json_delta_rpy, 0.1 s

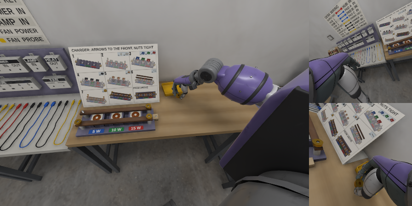R 455 -381 67, -1 0 -100, 99 11 -1, 20, tips 15 28 124, 24 62 126, 6 62 125, -10 41 57. L 240 360 378, 0 0 -100, -100 0 0, 96, tips 15 12 123, 21 -106 124, 4 -106 125, -13 -107 122. Base. Head -32 49. Camera 148 -41 503, 56 -35 -75, -53 -85 0

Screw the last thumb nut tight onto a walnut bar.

{"right": {"position": {"x": 7.5, "y": 21.7, "z": 1.2}, "rotation": {"roll": 0.2, "pitch": -0.1, "yaw": 1.8}, "grip": 0.05, "thumb": {"thumb_x": 0.0, "thumb_y": -2.9, "thumb_z": 1.0}, "middle": {"middle_x": 0.1, "middle_y": 1.9, "middle_z": 1.0}, "ring": {"ring_x": 0.0, "ring_y": 1.0, "ring_z": -1.0}}}
